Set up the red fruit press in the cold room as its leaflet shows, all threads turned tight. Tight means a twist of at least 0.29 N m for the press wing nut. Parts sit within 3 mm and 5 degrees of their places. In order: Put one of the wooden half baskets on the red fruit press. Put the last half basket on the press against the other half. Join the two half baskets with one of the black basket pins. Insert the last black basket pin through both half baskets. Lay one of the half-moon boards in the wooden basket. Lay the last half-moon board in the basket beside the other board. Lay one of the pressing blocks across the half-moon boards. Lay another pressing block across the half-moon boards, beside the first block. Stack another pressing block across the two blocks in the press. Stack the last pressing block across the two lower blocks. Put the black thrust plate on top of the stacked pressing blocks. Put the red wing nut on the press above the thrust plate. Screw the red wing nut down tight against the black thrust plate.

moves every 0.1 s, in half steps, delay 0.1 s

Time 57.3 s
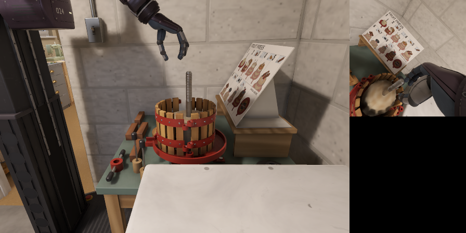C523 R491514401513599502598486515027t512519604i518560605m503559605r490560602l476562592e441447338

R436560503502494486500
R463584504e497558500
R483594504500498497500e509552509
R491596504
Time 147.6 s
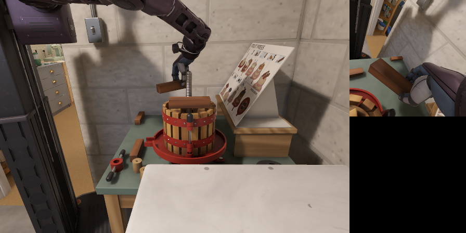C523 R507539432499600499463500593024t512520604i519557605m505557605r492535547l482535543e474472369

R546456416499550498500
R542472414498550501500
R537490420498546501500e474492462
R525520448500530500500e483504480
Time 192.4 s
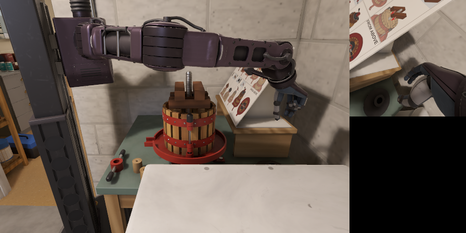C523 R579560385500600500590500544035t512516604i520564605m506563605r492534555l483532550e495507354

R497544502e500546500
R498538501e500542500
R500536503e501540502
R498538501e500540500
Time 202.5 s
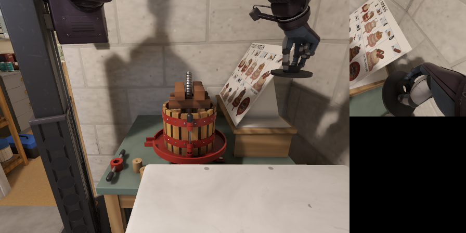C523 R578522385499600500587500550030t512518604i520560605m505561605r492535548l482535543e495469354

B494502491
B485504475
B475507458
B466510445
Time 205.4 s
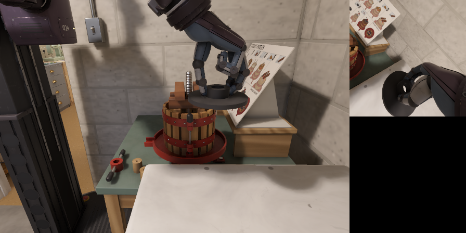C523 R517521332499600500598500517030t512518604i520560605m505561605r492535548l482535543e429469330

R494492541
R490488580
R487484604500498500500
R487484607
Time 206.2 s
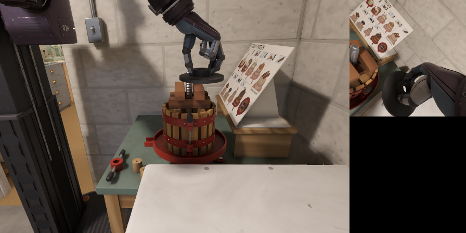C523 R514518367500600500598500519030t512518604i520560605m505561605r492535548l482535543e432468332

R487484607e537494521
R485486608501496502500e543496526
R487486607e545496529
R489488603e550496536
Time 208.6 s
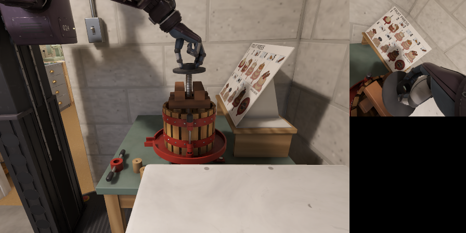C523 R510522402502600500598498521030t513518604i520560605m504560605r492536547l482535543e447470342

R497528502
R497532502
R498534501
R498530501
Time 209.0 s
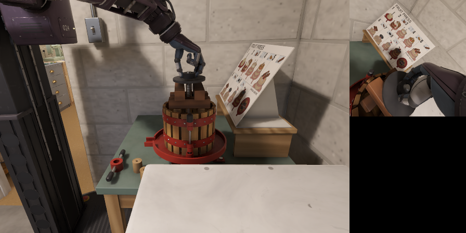C523 R510529402502600500598498521030t512518604i520560605m504561605r492536547l482535543e447474343

R497516502
hold
R497498502
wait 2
R498500501t500515497i499493499m500492498
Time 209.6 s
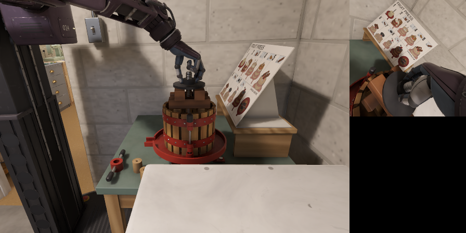C523 R510531402502600500598498521030t512518604i520560605m504561605r492536547l482535543e447475343

Rt501500500i500499500m500499500
Rt500498500i500502500m500502500
Rt500496500i500504500m500504500
Rt500491500i500510500m500510500r500500501l500500501
Rt500491500i500510500r500497503l501498504
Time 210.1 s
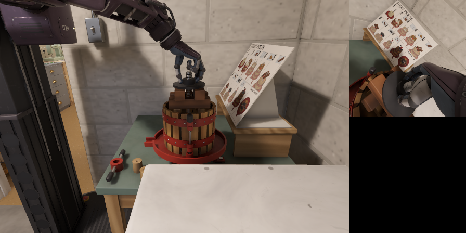C523 R510531402502600500598498521043t512512605i520567606m504568605r492536547l481535543e447475343

Rt500491500i500505500m501504500r500498505l500499503
Rr500499503l501498505
Rr500500502l500500503
Rr500501503l500500501
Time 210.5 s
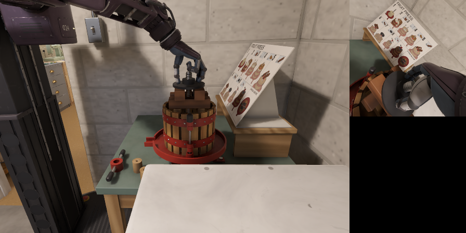C523 R510531402502600500598498521051t512506604i520570606m505570605r492534551l482533548e447475343

Rt500499500l500500501
Rt501500500r500501503l501499502
Rt501501500r500500502
R498490504t501498500i500503500m500503500l500500501
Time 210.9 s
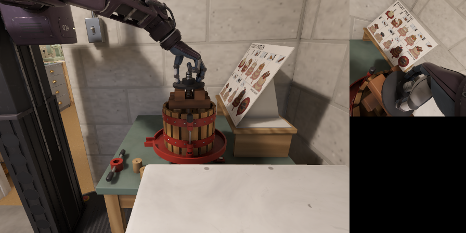C523 R510531402502600500598498521051t513506604i520570606m505570605r492535555l482533550e447475343

R500472503r500499501
R498446501502498496500t500499500e494472492
R496426501509496491500t499501500
R491414501516494489500
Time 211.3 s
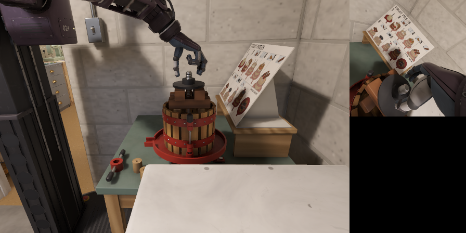C523 R510519402506600505597493523055t513505604i520572606m505572605r492534556l482533550e445470341

R482410503520494486500
R464444508518496490500
R441508517512500499500
R429558521505504507500
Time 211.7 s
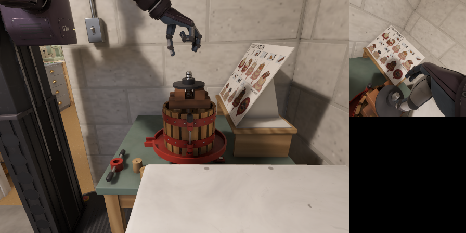C523 R501513404510598516596486523054t512506604i520573606m505572605r492534556l482533550e438469336

R428576519503506508500
R429576513503506508500
R428576509502506506500e480528492
R427578504500506507500e481526494
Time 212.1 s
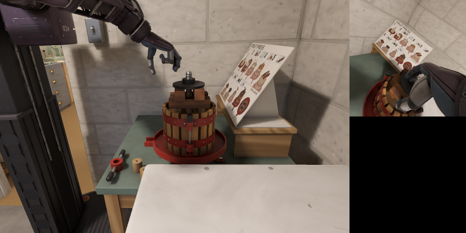C523 R486530407506598517598491518054t512506604i520573606m505572605r492534556l482533550e434476334

R427578500500506507500
R429578496499506506500
R430578491499508506500
R431578485499508506500
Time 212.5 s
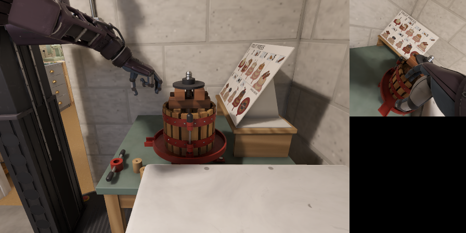C523 R471547405503599516599495513054t512506604i520573606m505572605r492534556l482533550e429483333

R432578479498508504500
R434576475497510502500
R433576471497510502500
R439576469497510502500
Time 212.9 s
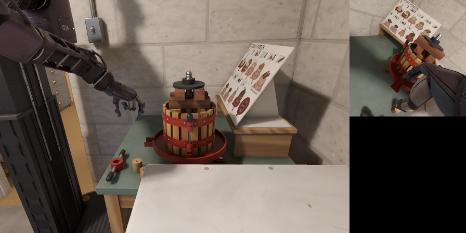C523 R456563399502599514600497506054t512506604i520573606m505572605r492534556l482533550e421490331

R447580469494510502500e483526504
R458584475490510502500
R471588483487510502500
R483586493485510503500
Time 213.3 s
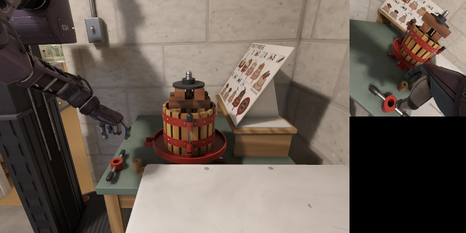C523 R448582394501600507600499499054t512506604i520573606m505572605r492534556l482533550e420498334

R490578497485510503500
R496556501488508501500
R498526501
R500506503498500501500
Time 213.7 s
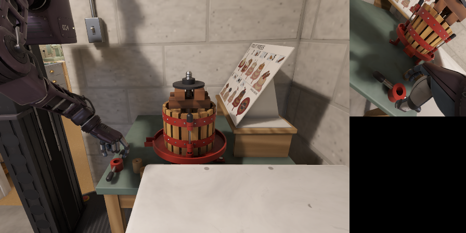C523 R447591393501600501600499494054t512506604i520573606m505572605r492534556l482533550e421507340

hold
hold
R501498502
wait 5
R503502500e508498501
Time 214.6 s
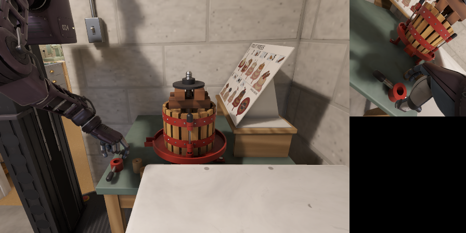C523 R447591393500600501600500495054t512506604i520573606m505572605r492534556l482533550e421507340

hold
hold
hold
R498516501
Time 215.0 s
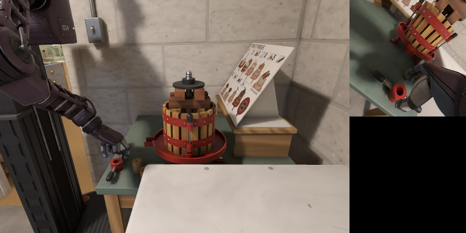C523 R448592393500600501600500495054t512506604i520573606m505572605r492534556l482533550e422507340

R498534501
R500540500498500501500
R501536502
R501522502
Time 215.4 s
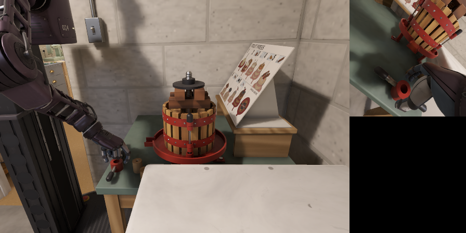C523 R448599393500600500600501495054t512506604i520573606m505572605r492534556l482533550e422511343

hold
hold
hold
Rt500505500i500496500m500495500
hold
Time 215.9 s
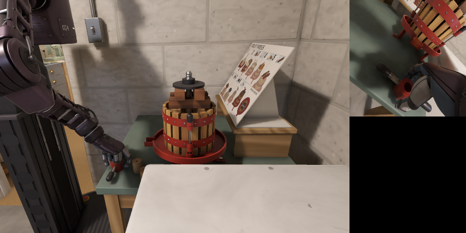C523 R448600393500600500600500495053t512506604i520572606m505572605r492534556l482533550e422511343

Rt500505500i500496500m500495500
Rt500505500i500495500m500495500
Rt500504500i500495500m500495500
Rt500504500i500495500m500495500
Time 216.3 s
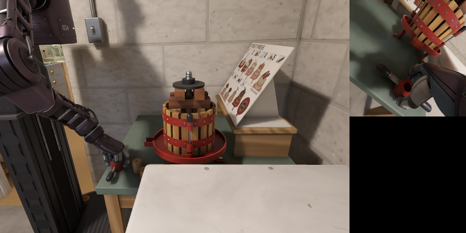C523 R448600393500600500600500495041t512512605i520566606m505565605r492534556l482533550e422511343

Rt500499500i500494500m500495500
Ri500494500m500495500
Ri500494500m500499500
Rt500504499i499498499m500498499
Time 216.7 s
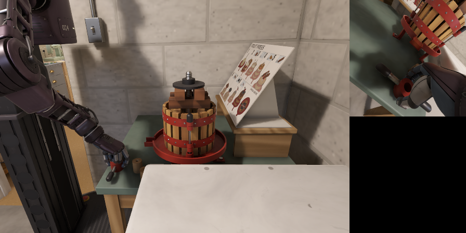C523 R448600393500600500600500495038t512510605i520560606m505561606r492534556l482533550e422511343

Rt501512499i499496499m500496499r500500498l501500499
Rt501519497i499494498m500493497l501500498
R500494503t501514498i499494499m500494498r500500497
R500484503t501514498i499493499m500493498l500500498
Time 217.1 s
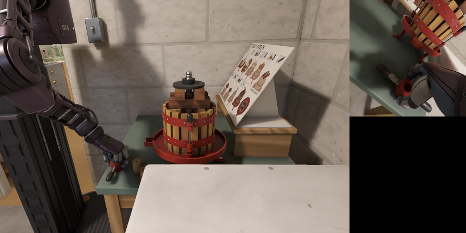C523 R447600393500600500600501495035t512513604i520560605m505561605r492534554l482533548e422511343

R501476502i499492499m500492498r500500498l500500498
R501474502t501514498i499492498r500500498
R500478500t501516497i499491498m500491497r500500498l500500498
Rt501519497i499491498r500500498
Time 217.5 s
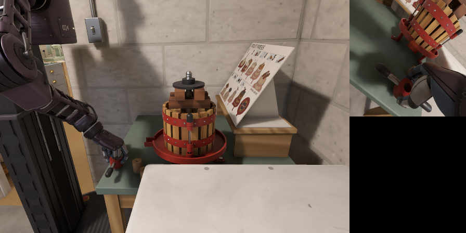C523 R448595393500600500600500495035t512513604i520560605m506560605r492534551l482533546e422509341

Rt501519496i499491498m499491497r500500498l500501498
Rr500500498
Rr500501498l500501498
R500486503
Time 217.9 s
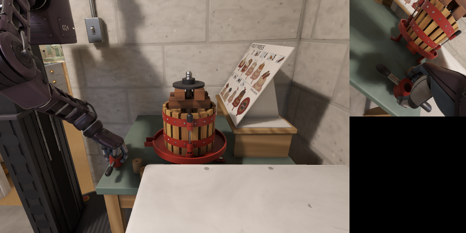C523 R448595393500600500600500495034t512513604i520560605m505560605r492534549l482534544e421509341

R500464503e504480488
R501436502e502466479
R501410502r499501499l500501499e497452471
R512396504500492500500e494442467
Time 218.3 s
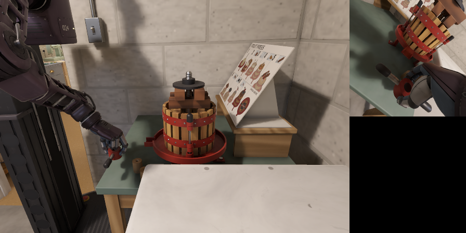C523 R448583393500600500600500495034t512513604i520560605m505560605r492535548l482535543e422502337

R532388507500480500500e499430467
R554392511500468500500
R570400512500460500500
R575406513500456500500
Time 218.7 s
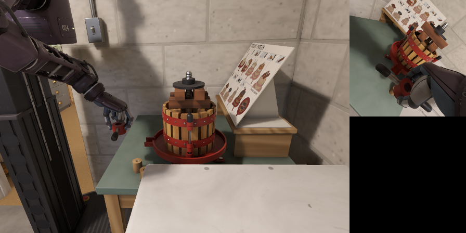C523 R458561394499600500599501516034t512513604i520560605m505560605r491535547l482536542e422487331

R578406514500452500500
R578408514500452500500
R580408513500454500500
R580406513500454500500
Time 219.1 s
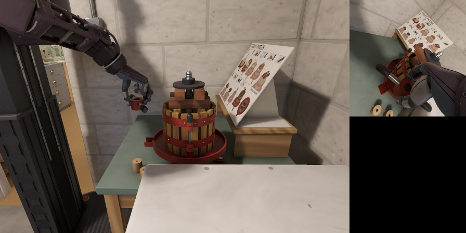C523 R477539397499600499585501552034t512513604i520560605m505560605r491535547l482536542e424476329

R576408515500452500500e537452511
R579404515500452500500e547454518
R578406514500454500500
R576406515500452500500
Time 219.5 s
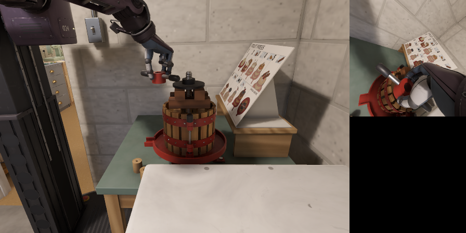C523 R494519399499600499563501578034t512513604i520560605m505560605r491535547l482536542e434467333

R578406517500450500500
R573432517502452499500
R565480516502458499500
R546526509500470500500
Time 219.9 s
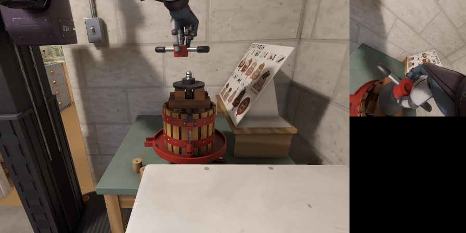C523 R508509402499600500537500593034t512513604i520560605m505560605r491535547l482536542e447464342

R521550505
R503544500499496498500
R496522501
hold
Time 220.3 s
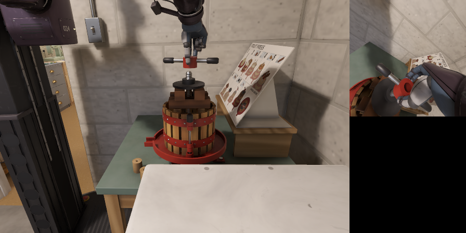C523 R511517402499600500530500595034t512513604i520560605m505560605r491535547l482536542e450468345

hold
hold
hold
hold
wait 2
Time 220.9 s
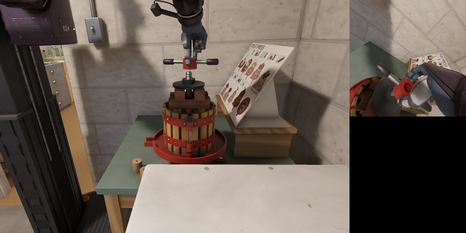C523 R511517402500600500531501595034t512513604i520560605m505560605r491535547l482536542e450468345

R497496502
R495494503
hold
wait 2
R494506502
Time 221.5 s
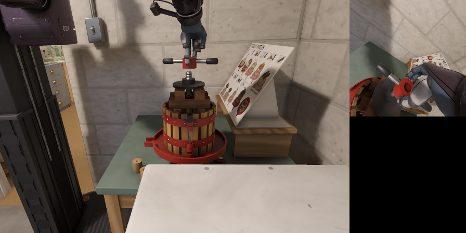C523 R511517402500600500531501595034t512513604i520560605m505560605r491535547l482536542e450468345

R493514500501502502500
R493516500
R497512502
R498506504
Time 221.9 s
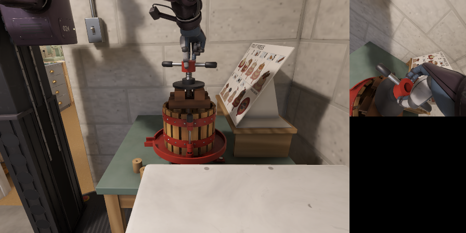C523 R510521402499600500531500595033t512514604i520560606m504561605r491535547l482536542e450470345

Rt500517497i498490498m501489497r500501500
hold
hold
hold
R497500500500510500500
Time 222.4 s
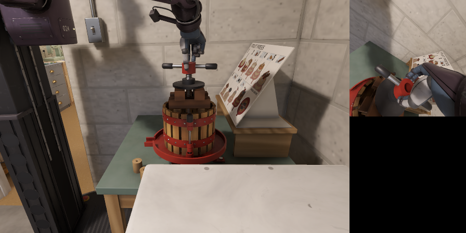C523 R510521402499600500532500595034t512514604i520559606m505561606r491536547l482536542e450470345

R497500500500524500500e490488490
R497500500500538500500
R500500500499550498500t503518497m499489496
R500500500500560500500
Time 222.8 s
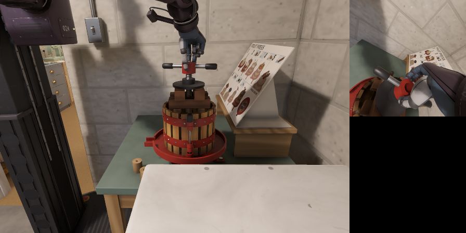C523 R510521402499600500550500586033t510514604i520559606m506561606r491536547l482536542e447467342

R499500498500566500500
R497500500500572500500
R497500500500574500500t504517497
R497500500500574500500
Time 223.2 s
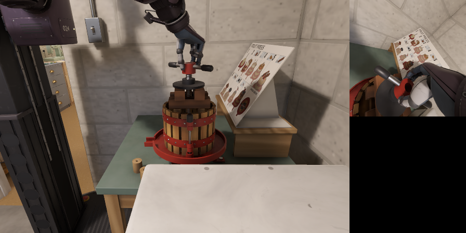C523 R510521403499600500585501553033t510515604i520560606m505561606r491536547l482536542e446465341

R497500500500574500500
R497500500499574498500
R497500500499574498500e531498530
R496500501500574500500
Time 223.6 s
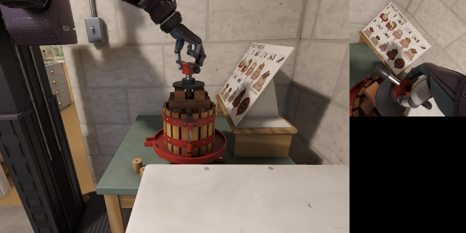C523 R511521402500600501600500502033t512515604i520560606m505561606r491536547l482536542e451466346

R496500501500570500500
R496500501500562500500
R496500501498556501500e539418558
R496498501498546501500e530420553
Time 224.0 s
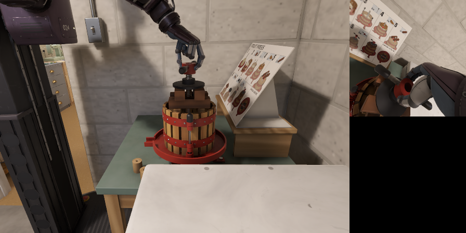C523 R511521402500600502587501451033t513514604i520560606m505561605r491536547l482536542e458458355

R496498501498534501500e519450541
R496498501500518500500
hold
hold
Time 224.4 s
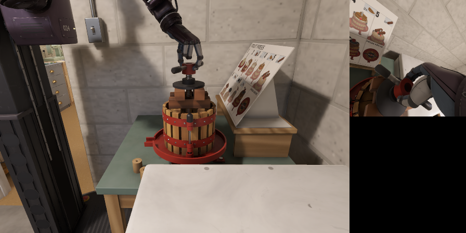C523 R511521402501600502578501438033t513514605i520560606m505561605r491536547l482536542e461452360

R494500502t500513498i499492498m500492498
Rt500504499i500497499m500497499
Rt500499500i500501500m500501500
Rt500497500i500503500m500503500
R497500502t500495500i499505500m500505500
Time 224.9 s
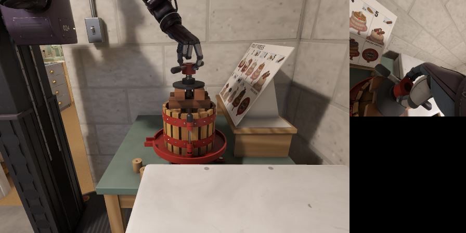C523 R510521402501600501578500438038t513512604i521563606m505564606r491536547l482536542e461452360

Rt499491500i499511500m500509500r500500501l500499503
Rt499495500i499510499r500498505l500499502
Rt499498500i500505500m500504500r500499504l500499504
Rt500501500r500497504l501498505
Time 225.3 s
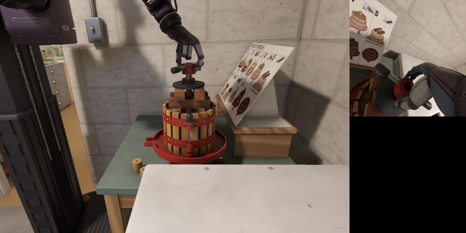C523 R510521402500600501578501438053t513506604i520573605m505571606r491534551l481534545e461452360

Ri500498500r500498503
Rt500501500r500499503
hold
Rl500500501
R497496502r500501501
R497480502e497472507
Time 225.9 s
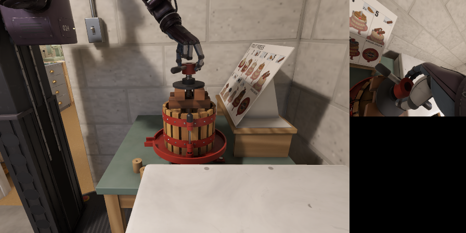C523 R510521402500600501579501438050t513508604i520570605m505571606r491533554l482533549e461452360

R498462501e493454507
R497456502e491452509
R498462504e491460509
R498478501e495476506
